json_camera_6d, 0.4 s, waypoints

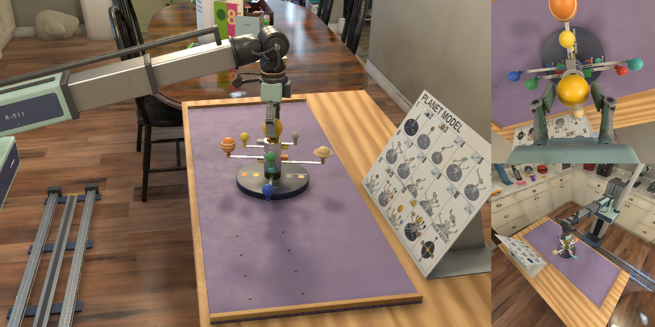R 72 -95 1561, 2 89 46, 19 -46 87, 62. Camera 819, -2 -88 -47
{"arm": {"position": [0.072, -0.095, 1.561], "rotation": [-0.981, -0.072, 0.178, 0.191, -0.459, 0.868], "gripper": 0.062}}

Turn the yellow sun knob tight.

{"arm": {"position": [0.071, -0.095, 1.561], "rotation": [-0.999, -0.005, 0.050, 0.047, -0.464, 0.885], "gripper": 0.022}}
